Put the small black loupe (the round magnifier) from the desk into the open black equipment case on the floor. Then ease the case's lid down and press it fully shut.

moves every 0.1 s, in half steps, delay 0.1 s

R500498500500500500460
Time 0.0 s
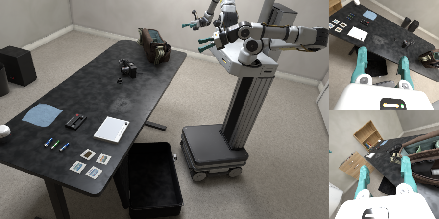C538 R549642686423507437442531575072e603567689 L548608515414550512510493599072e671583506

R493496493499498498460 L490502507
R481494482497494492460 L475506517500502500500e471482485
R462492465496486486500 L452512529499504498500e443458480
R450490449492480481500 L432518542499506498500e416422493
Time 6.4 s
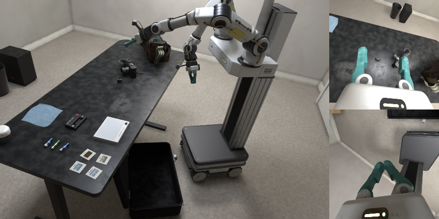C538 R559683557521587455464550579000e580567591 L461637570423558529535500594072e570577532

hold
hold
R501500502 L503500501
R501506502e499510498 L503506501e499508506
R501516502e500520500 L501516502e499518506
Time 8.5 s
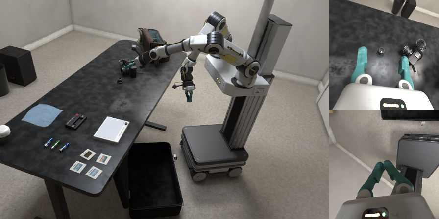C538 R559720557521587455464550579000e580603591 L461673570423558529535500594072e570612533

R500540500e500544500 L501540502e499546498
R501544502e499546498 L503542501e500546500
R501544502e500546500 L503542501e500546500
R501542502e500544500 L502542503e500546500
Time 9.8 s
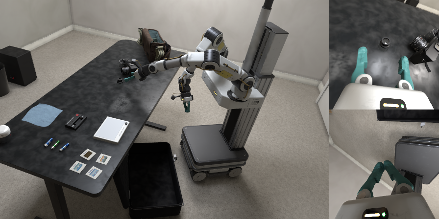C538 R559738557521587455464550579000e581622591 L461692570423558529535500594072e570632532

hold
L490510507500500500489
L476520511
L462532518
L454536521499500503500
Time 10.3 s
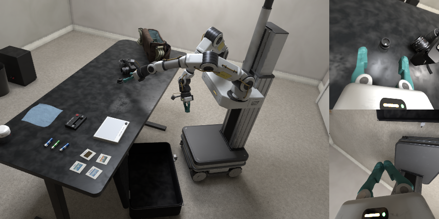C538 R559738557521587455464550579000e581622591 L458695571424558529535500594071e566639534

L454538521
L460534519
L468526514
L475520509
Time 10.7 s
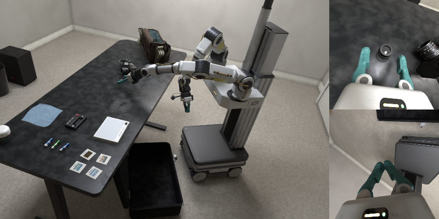C538 R559738557521587455464550579000e581622591 L448702575423557529535500594061e561654540

L479514509
L484512508
L492508503
hold
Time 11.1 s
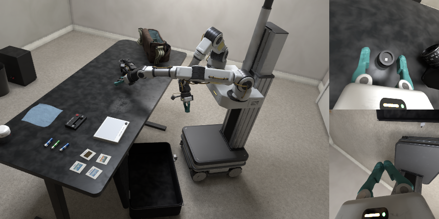C538 R559738557521587455464550579000e581622591 L444705577423557529535500594061e559661544

L503498501
L503498501500500500469
hold
hold
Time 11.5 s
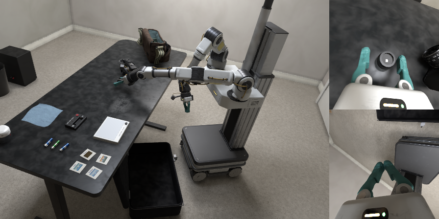C538 R559738557521587455464550579000e580622591 L444706577423557529535500594061e559662545

hold
hold
hold
L503494501500500500496
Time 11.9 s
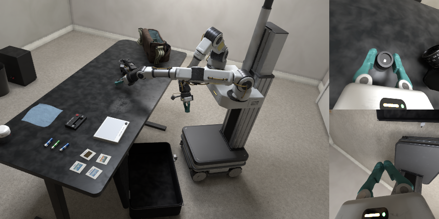C538 R559738557521587455464550579000e580622591 L444706577423557529535500594033e559662545

L506476501
L512454497
L529434486
L546428472500498500500
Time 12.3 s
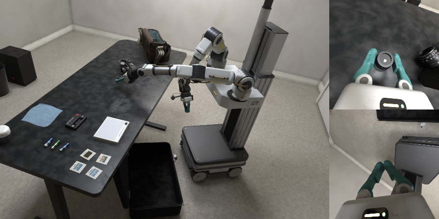C538 R559738557521587455464550579000e580622591 L446698575423557529535500594033e561653540

L565448450
L581476434500498500500
L587494425499496498500
L589498424499496498500
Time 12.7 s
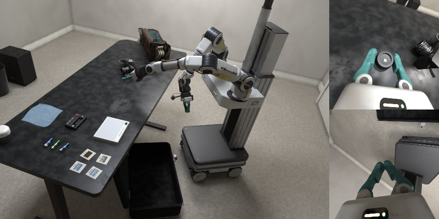C538 R559738557521587455464550579000e580622591 L461691563422556527532500595033e572632529

L588500427499496498500
L588500427501496497500
L587498428501496497500
L587498428500496500500
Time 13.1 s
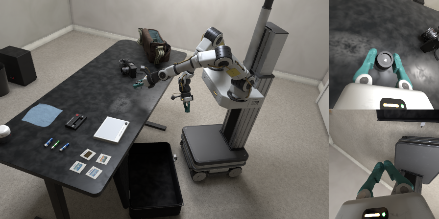C538 R559738557521587455464550579000e580623591 L479691547421557524529500596033e585620521

L584498428
L586498427500498500500e577488439
L586496427500496500500e582496436
L586498427500496500500e590504436
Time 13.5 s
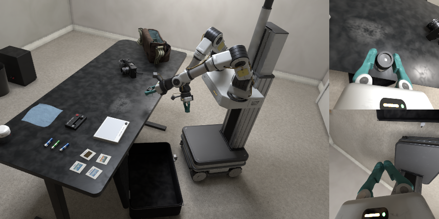C538 R559738557521587455464550579000e580622591 L497691531421557521526500597033e601615512

L586504427500496500500
L580514428500496500500
L561542440500496500500
L540574455500494500500e493518483
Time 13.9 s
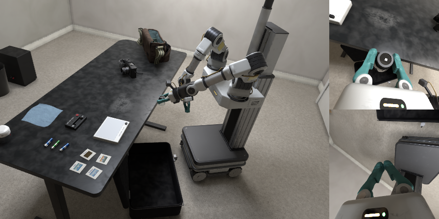C538 R559738557521587455464550579000e580623591 L513695516420557519523500597033e617618502

L509596477500494500500e441520498
L488604493500494500500
L476606504499494498500
L473604506497494499500
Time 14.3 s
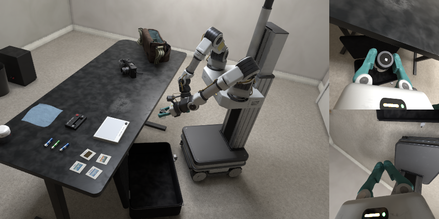C538 R559738557521587455464550579000e580622591 L512717514419557516519499598033e602626500

L472604509497494499500
L471606510
L471606510500496500500e441594494
L472606512500494500500e447600499
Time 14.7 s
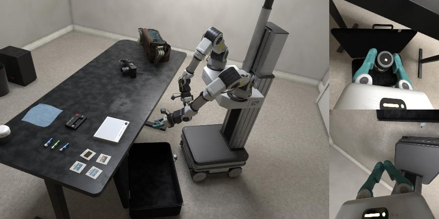C538 R559738557521587455464550579000e580622591 L506739515419557514517500599033e587642499

L472606512498494501500
L471604510498494501500
L471604510500494500500
L471604510500494500500
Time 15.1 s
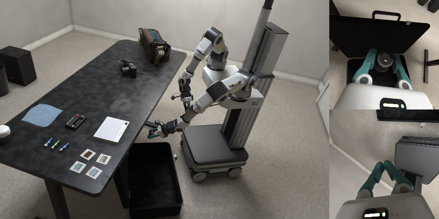C538 R559738557521587455464550579000e580622591 L499762517419557511513500599033e578664502

L473602510
L475592509500496500500
L480570506500496500500
L488546503500496500500
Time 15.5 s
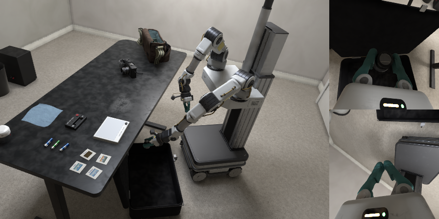C538 R559738557521587455464550579000e581622591 L494782519418557509511500599033e576684509

L495520503
L498504501
hold
hold
hold
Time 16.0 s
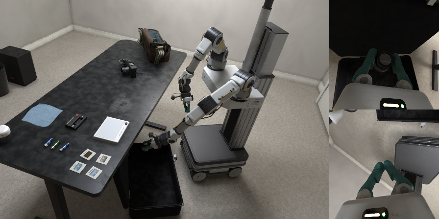C538 R559738557521587455464550579000e580622591 L493785519418557508510500600033e576687511

hold
hold
L498496504
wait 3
R501500502 L501498502
R501504502 L501504502
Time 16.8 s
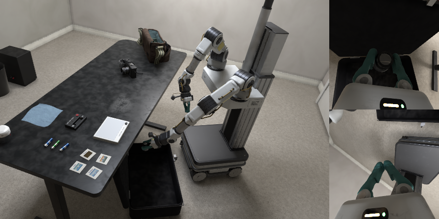C538 R559738557521587455464550579000e580623591 L493784519418557508510500600033e575687511

R501512502e497514499 L501510502e503516498
R500518500e500522500 L501518502e502522496
R500524500e501528502 L500524500e501528497
R501530502e500532500 L500528500e500534500
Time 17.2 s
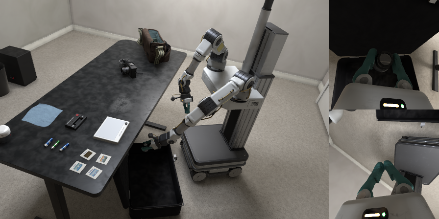C538 R559742557521587455464550579000e580627591 L493788519418557508510500600033e576692511

R501538502e497540499 L500536500e500540500
R501544502e499544498 L501542502e499546503
R501550502e498550497 L501550502e501552504
R501550502e495550496 L501550502e501554504
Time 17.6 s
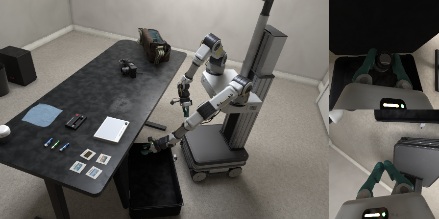C538 R559751557521587455464550579000e580636591 L493797519418557508510500600033e576701511

R501544502e497546499 L501544502e501548502
R499542503e500544500 L501542502e500544500
R501544502e500546500 L500542500e500546500
R501544502e500546500 L500542500e500546500
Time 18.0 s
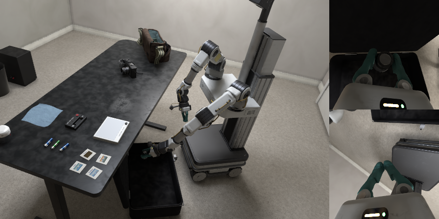C538 R559761557521587455464550579000e580646591 L493807519418557508510500600033e576711511

R500542500e500544500 L501542502e500544500
R501542502e500544500 L501542502e500544500
R501544502e500546500 L501542502e500546500
R501544502e499546498 L500544500e500546500
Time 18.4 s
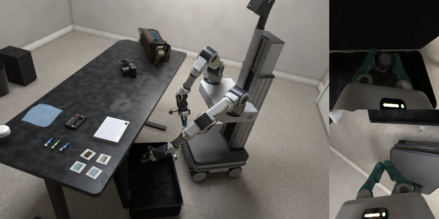C538 R559770557521587455464550579000e580655591 L493816519418557508510500600033e576721511

R500544500e499546498 L500544500e501548502
R500542500e499544498 L503542501e500544500
R501542502e500544500 L503538501e500542500
R501540502e500542500 L500536500e500540500
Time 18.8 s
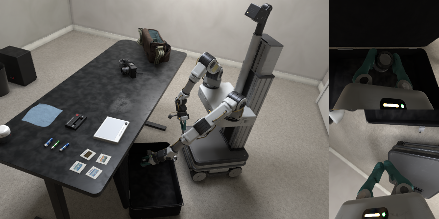C538 R559780557521587455464550579000e580664591 L493826519418557508510500600033e576730511

R501540502e500542500 L500538500e500542500
R501538502e501542502 L501538502e500542500
R501542502e500544500 L501542502e501546502
R500542500e499544498 L500542500e499546503
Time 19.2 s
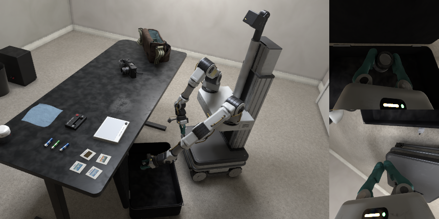C538 R559788557521587455464550579000e580673591 L493834519418557508510500600033e576739511

R500540500e500542500 L500540500e499544503
R501540502e500542500 L500538500e500542500
R501540502e500542500 L501538502e500542500
R501540502e500542500 L501538502e500542500
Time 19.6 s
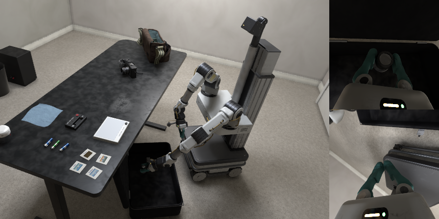C538 R559796557521587455464550579000e580680591 L493842519418557508510500600033e576746511

R501540502e498542501 L500540500e500544500
R501540502e500544500 L500540500e500544500
R500542500e500544500 L501540502e500544500
R500542500e499544498 L500540500e500544500
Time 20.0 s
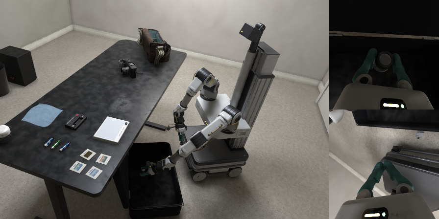C538 R559806557521587455464550579000e580691591 L493852519418557508510500600033e576757511

R500540500e500542500 L500540500e500542500
R501538502e501540502 L500538500e500540500
R501542502e500544500 L501542502e500544500
R500546500e499546498 L501544502e501546502
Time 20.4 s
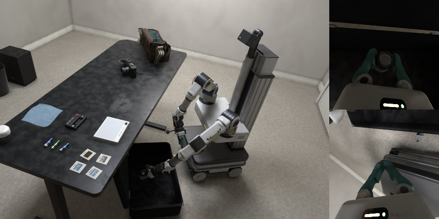C538 R559814557521587455464550579000e580697591 L493860519418557508510500600033e576763511

R500542500e500544500 L500540500e500542500
R501542502e500544500 L500540500e500544500
R501542502e500544500 L500542500e500544500
R500544500e499546498 L500542500e500546500
